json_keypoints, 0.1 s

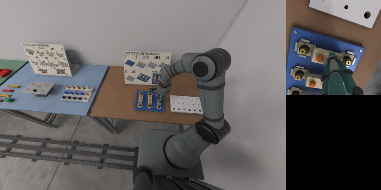R 428 71 912, 0 0 -100, -50 -86 0, 22. Base. Head 5 56. Camera 11 175 1587, 56 5 -83, 9 -100 0
{"arm": {"points": [428.2, 70.7, 1031.9, 438.9, 88.8, 911.9, 417.7, 52.4, 911.9]}, "base": [0.0, 0.0, 0.000], "head": [0.086, 0.977]}

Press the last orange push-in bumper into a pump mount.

{"arm": {"points": [428.7, 77.3, 1058.3, 449.7, 112.8, 938.3, 408.3, 41.8, 938.2]}}
